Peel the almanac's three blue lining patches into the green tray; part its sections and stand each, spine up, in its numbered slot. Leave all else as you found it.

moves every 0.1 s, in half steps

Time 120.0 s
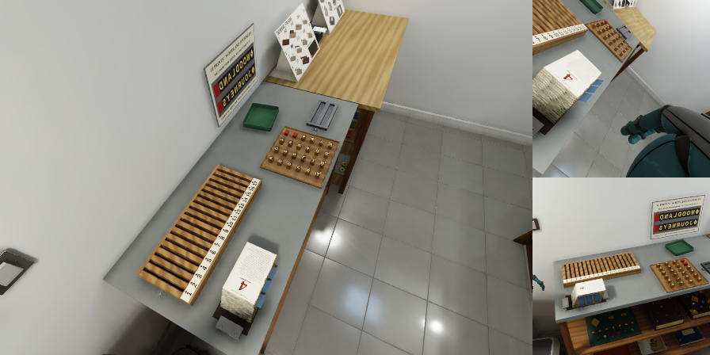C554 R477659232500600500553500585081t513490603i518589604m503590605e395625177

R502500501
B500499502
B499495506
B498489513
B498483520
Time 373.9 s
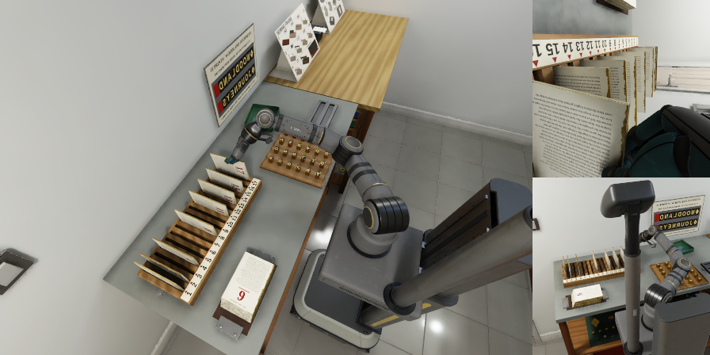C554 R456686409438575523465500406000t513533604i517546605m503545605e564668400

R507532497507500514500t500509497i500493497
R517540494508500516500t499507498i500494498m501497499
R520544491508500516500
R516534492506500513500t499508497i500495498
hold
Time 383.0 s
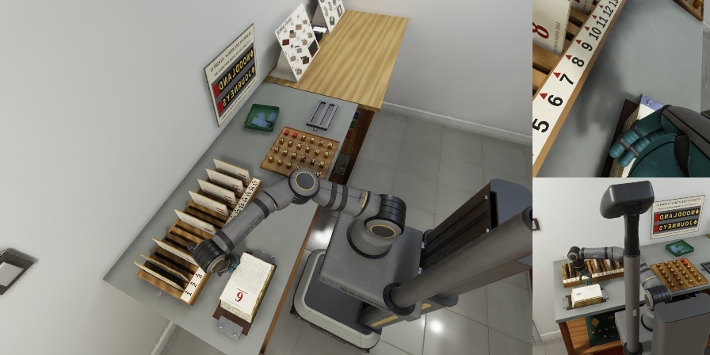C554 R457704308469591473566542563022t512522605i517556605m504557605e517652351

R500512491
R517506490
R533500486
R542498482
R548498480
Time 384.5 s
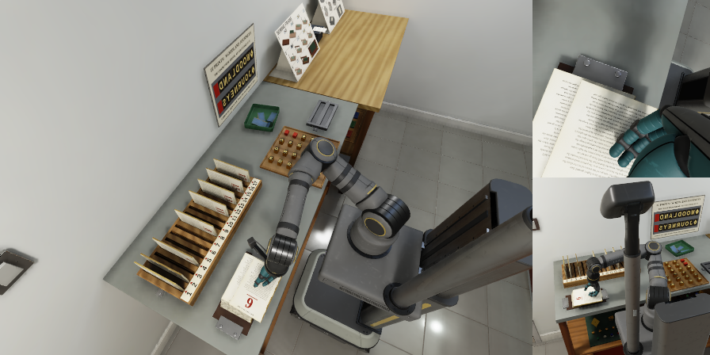C554 R489698297437565458552576539022t512522605i517556605m504557606e534644377

R585500478475512527500
R552502484484506517500
hold
hold
hold
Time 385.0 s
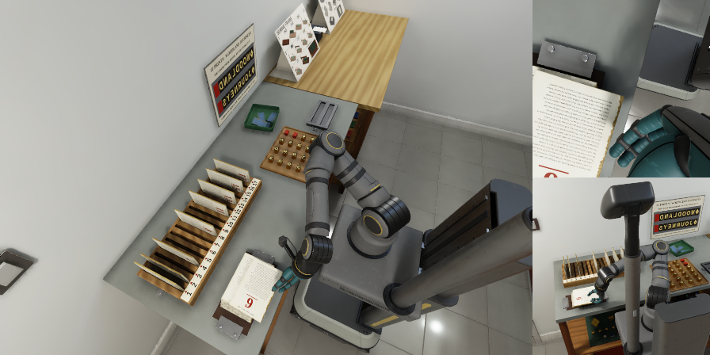C554 R500697294427551454543586527022t512522605i517556605m504557606e539643382

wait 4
R498498501
hold
hold
hold
R511522490500506500500
R522546481500508500500
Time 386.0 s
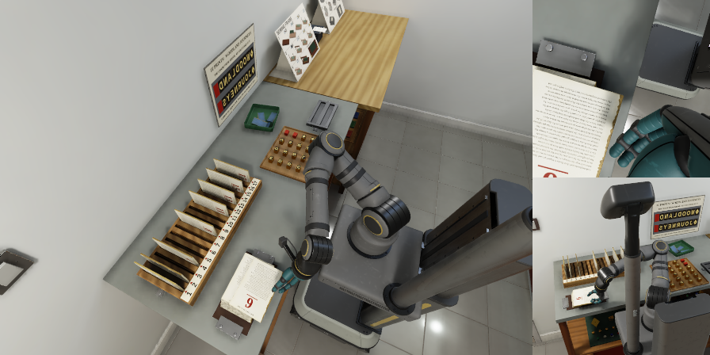C554 R500699293427551455544586527022t512522605i517556605m504557606e539643381

R522564481500508500500
R511566490
R488550508
R469534519
R458516524e504516514
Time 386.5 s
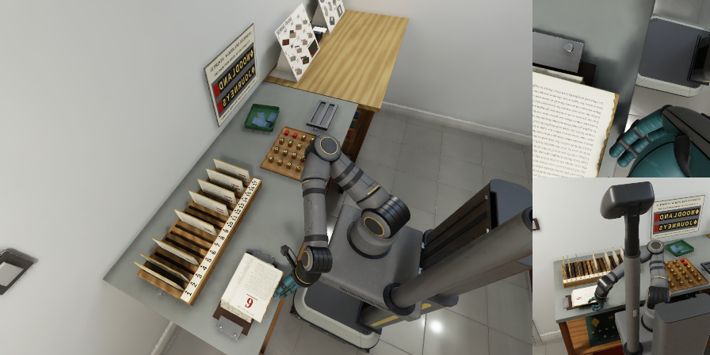C554 R500709293426551457545586526022t512522605i517556605m504557606e535643378

R458506524t500503500i500498500m500496499e505516515
R470498516t500505500i500496500m500494499
R483494510t500505500
R494492505t500505500i500496500m500495500
Rt500505500i500496500m500496500
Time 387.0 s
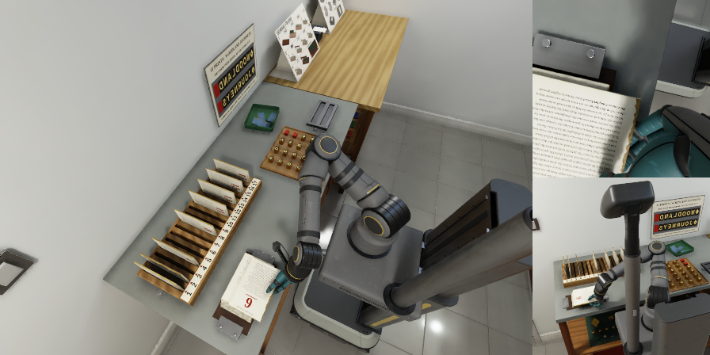C554 R495709295426552457545586526011t513528605i517552605m504550605e536645380

Rt500505500i500496500m500496500
Rt500505500i500496500m500495500
Rt500501500i500501500m500495500
Rt500503499i500499500m500500499
R500488500496506497500t501509497i500496499m500499499
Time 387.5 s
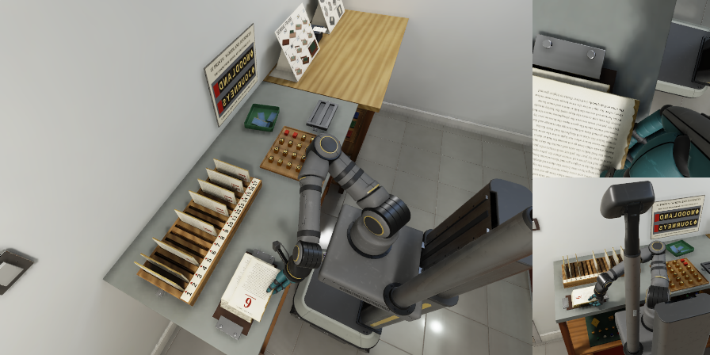C554 R495709295426551457545586526006t513530605i517550605m503547605e536645380

R500468500488516494500t501514495i500492497m500498498
R496444502476530491500t501514495i500491497m500496498
R493422503465546488500m500494497
R487414506456558486500
R484414508452566483500t501507498i499496499m500496499e524514526
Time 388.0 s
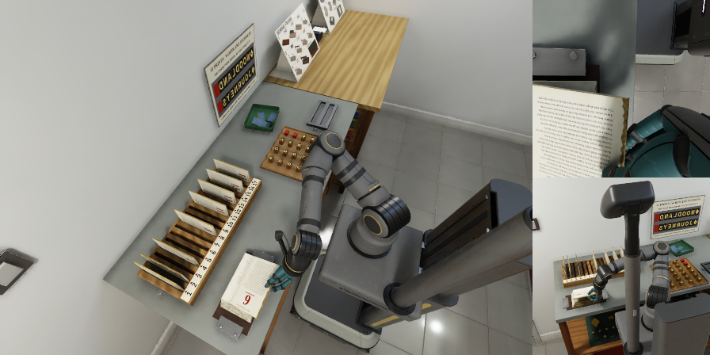C554 R493697296419550468554584496001t513533604i518547605m503546604e540645383

R480422509449568482500t501508497i499496498e523516525
R478432510449568482500t501510496i499495498
R477440513448568483500t501512496i500494498
R476448514448568483500i500493498
R475454516448568483500m501497498
